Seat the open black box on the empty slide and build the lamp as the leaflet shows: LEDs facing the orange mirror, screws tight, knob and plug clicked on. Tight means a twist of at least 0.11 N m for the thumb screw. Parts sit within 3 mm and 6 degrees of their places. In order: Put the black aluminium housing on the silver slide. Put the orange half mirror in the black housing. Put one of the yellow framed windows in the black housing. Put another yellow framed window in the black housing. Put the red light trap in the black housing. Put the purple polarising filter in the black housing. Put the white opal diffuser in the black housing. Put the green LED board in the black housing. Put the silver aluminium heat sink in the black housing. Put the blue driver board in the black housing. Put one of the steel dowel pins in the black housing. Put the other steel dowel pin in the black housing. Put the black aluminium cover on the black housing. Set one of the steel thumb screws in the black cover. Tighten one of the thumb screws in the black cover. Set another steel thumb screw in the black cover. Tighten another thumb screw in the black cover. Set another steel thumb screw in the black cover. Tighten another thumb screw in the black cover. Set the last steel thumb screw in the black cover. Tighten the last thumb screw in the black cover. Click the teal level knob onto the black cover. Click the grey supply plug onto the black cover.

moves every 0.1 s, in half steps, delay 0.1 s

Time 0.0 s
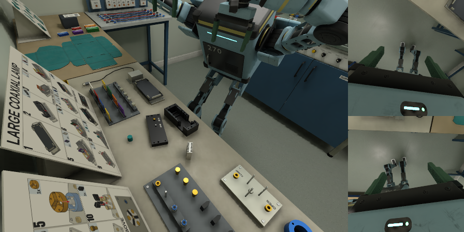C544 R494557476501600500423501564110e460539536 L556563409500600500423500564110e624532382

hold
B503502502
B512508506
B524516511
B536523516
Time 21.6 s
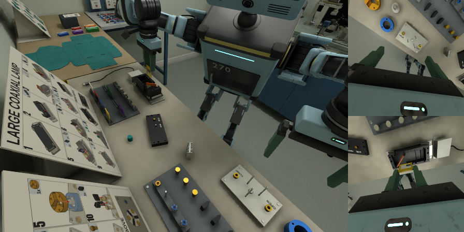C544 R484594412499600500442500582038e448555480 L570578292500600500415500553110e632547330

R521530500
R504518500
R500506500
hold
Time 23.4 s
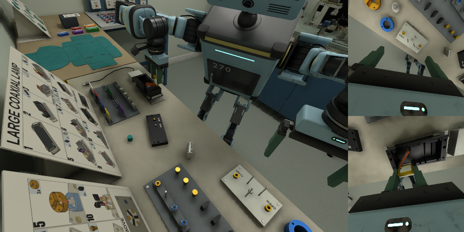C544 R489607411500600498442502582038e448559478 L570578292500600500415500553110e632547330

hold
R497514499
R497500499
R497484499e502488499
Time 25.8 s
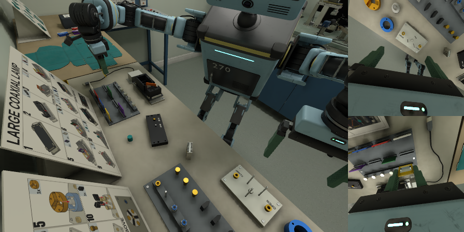C544 R430602415507600505445500583038e448562485 L570578292500600500415500553110e632547330

R493570500
R500540500
R500518500
hold
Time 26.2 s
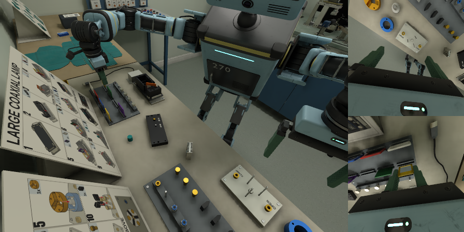C544 R428614415506600505444499583038e447566486 L570578292500600500415500553110e632547330

hold
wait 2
R500504500
R500510500500502500500
R500514500
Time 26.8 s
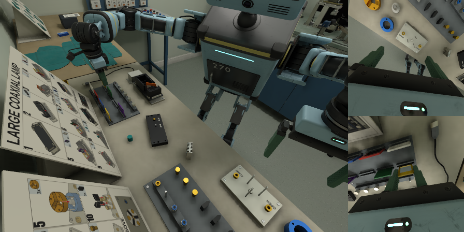C544 R428615415506600505445499583038e447567486 L570578292500600500415500553110e632547330

R500514500
R500514500
R500514500
R500510500
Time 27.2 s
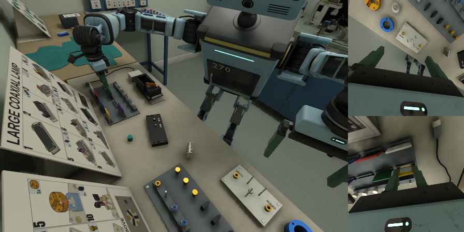C544 R428618415506600505445499584038e447568486 L570578292500600500415500553110e632547330

R500504500
hold
hold
R500500500500500500510
R500500500500500500508
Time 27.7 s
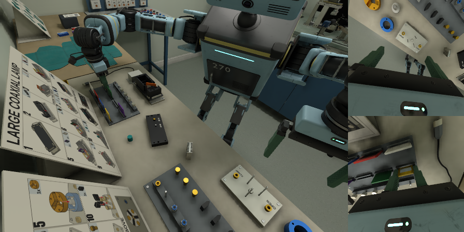C544 R428619415506600505445499584038e447568487 L570578292500600500415500553110e632547330

hold
hold
R500494500497498502500
R500484500492496507500
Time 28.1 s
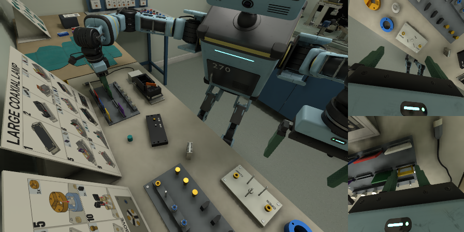C544 R428619415506600504445499584046e447568487 L570578292500600500415500553110e632547330

R500478500493496508500
R502484499495496507500
R500494500498498504460
R500500500500500500460
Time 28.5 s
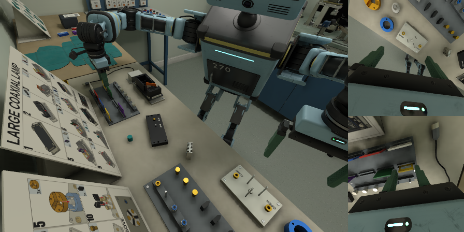C544 R428616415500600500443500582045e448568489 L570578292500600500415500553110e632547330

R500500500500500500461
hold
R500486500
R500464500e501482495
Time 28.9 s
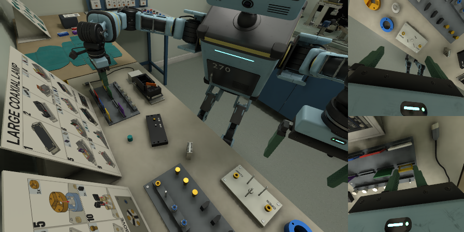C544 R428615415500600500443500582038e448568490 L570578292500600500415500553110e632547330

R504436500
R511410499
R534410499
R571430496
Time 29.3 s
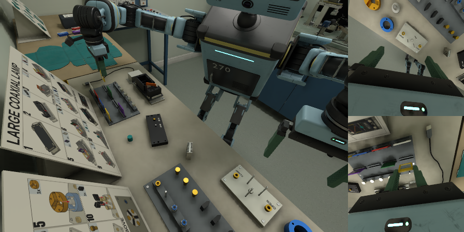C544 R430600415500600499443501582038e448563489 L570578292500600500415500553110e632547330

R599454492
R611472492e502482496
R613484493
R618494492
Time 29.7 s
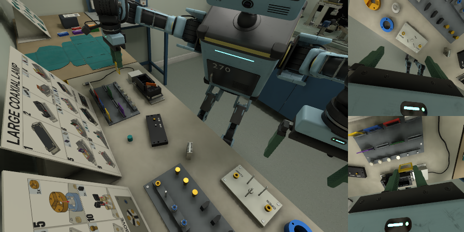C544 R451591413499600500443500582038e448559488 L570578292500600500415500553110e632547330

R620502491
R620508491e501480469
R613516493e502478464
R602528492
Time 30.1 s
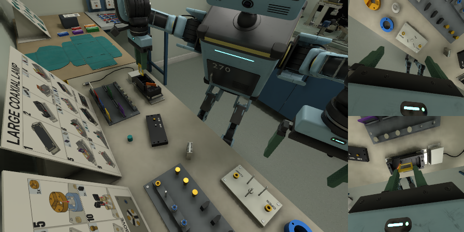C544 R476591412500600500443500582038e448556483 L570578292500600500415500553110e632547330

R573534495
R536532498
R511524499
hold
